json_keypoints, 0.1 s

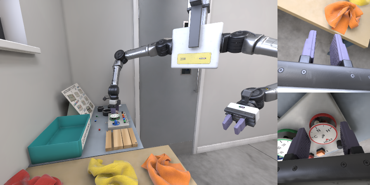R 272 -554 910, 0 0 -100, -95 -30 0, 58. L 481 205 1055, 75 -43 -50, -50 -87 0, 29. Base. Camera 1034 122 1292, -84 -49 -22, -50 87 -1
{"right": {"points": [272.2, -553.4, 1030.5, 309.0, -541.9, 910.4, 234.9, -565.3, 910.6]}, "left": {"points": [391.2, 256.9, 1115.3, 469.2, 184.3, 1054.8, 493.4, 226.5, 1055.0]}, "base": [0.0, 0.0, 0.000]}

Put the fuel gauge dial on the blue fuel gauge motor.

{"right": {"points": [271.6, -554.3, 1040.5, 308.6, -543.4, 920.4, 234.2, -565.5, 920.6]}, "left": {"points": [391.3, 256.9, 1115.2, 469.1, 184.2, 1054.8, 493.4, 226.4, 1054.9]}}
